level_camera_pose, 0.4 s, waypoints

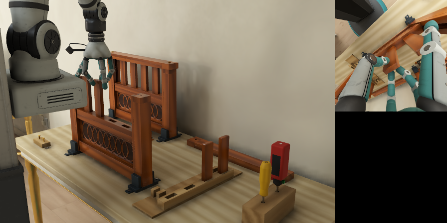R -262 315 1397, -2 100 -1, 75 2 66, 24, tips 0 -21 146, 102 -33 138, 11 16 145, -11 16 145, -95 -31 142. Base. Camera 650, 0 30 95, 100 1 0
R435579599498600499575502566024t500500500i500500500m500500500r500500500l500500500 B500500500

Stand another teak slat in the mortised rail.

R436574599498600499575502566028t500498501i510496491m501502501r499501501l486495490
